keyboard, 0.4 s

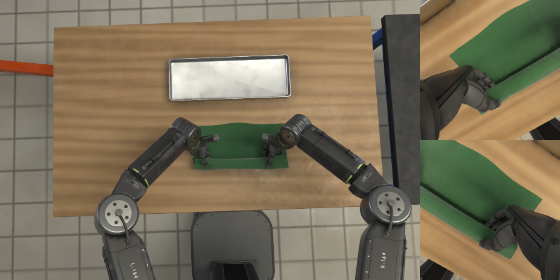R 187 1046 11, -21 55 -81, -2 82 57, 23, tips 12 19 105, 21 55 106, 5 54 106, -8 36 47, -18 35 43. L -22 1042 8, 25 56 -79, 2 -82 -58, 25, tips 13 -19 105, 20 -57 106, 5 -57 106, -8 -35 49, -18 -34 44. Base. Camera 1939, -1 100 8, 100 1 0

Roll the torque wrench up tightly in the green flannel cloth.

R> x15 L> a5 r11 s4 i29 j2 z22 thumb 0 10 0 index 0 -8 -1 middle 0 -8 0 ring 0 1 3 little -1 0 2
